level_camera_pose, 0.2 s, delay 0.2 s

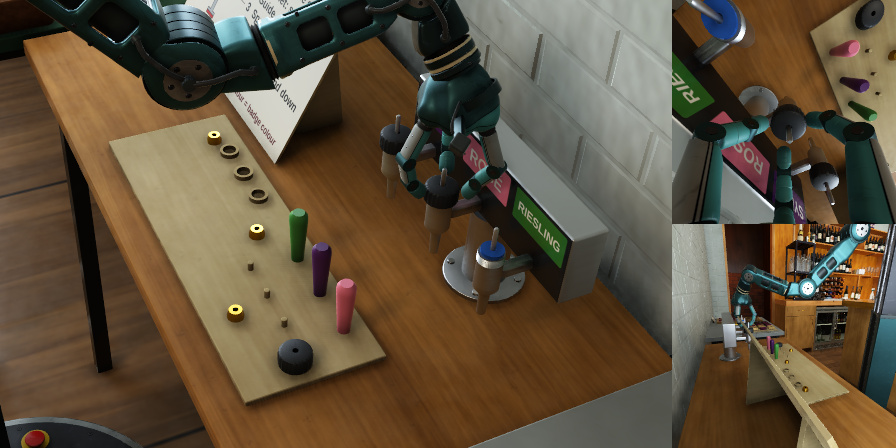R 170 829 1034, 0 100 0, -83 -1 56, 46, tips 0 -29 151, 32 19 153, -24 14 151. Base. Camera 1010, 3 66 75, 100 -4 0
R543707508500600500417499556046t500500500i500500500m500500500 B500500500

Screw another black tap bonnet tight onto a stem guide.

R542707514500600500418500557045t500498501i495497499m496502501 B500500501
